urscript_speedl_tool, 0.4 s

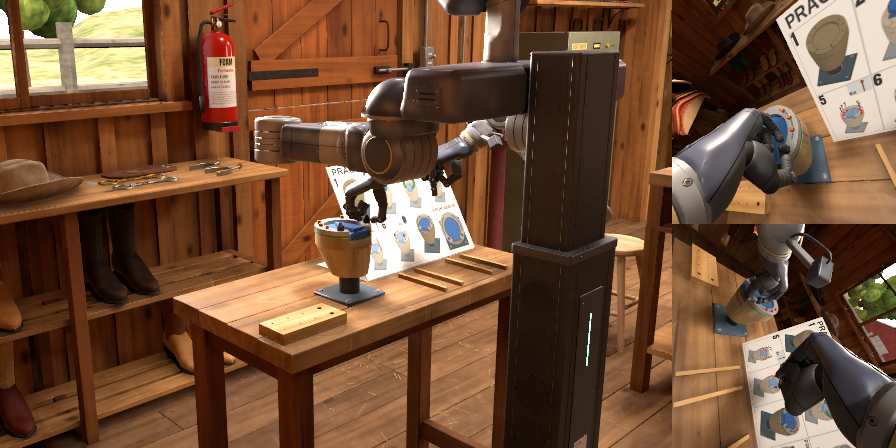R 238 376 1761, -17 97 19, -98 -16 -6, 0, tips 21 44 80, 17 48 125, 7 44 74, -10 40 66, -22 39 60. L 65 428 1647, 1 100 1, 88 -1 -48, 11, tips 18 -28 106, 17 -66 107, 6 -44 74, -10 -40 66, -22 -39 60. Base. Camera 1394, 0 25 97, 100 1 0

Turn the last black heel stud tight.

speedl(in_tool([0.000, -0.001, 0.000, 0.00, 0.00, 0.00]), a=5) # right
rq_move(255) # right
set_thumb([0.000, 0.000, 0.000]) # right
set_index([0.000, 0.000, 0.000]) # right
set_middle([0.000, 0.000, 0.000]) # right
set_ring([0.000, 0.000, 0.000]) # right
set_little([0.000, 0.000, 0.000]) # right
speedl(in_tool([0.000, 0.004, -0.002, 0.00, 0.01, -1.33]), a=5) # left
rq_move(225) # left
set_thumb([0.000, 0.000, 0.000]) # left
set_index([0.000, 0.000, 0.000]) # left
set_middle([0.000, 0.000, 0.000]) # left
set_ring([0.000, 0.000, 0.000]) # left
set_little([0.000, 0.000, 0.000]) # left
set_base([0.000, 0.000, 0.000])
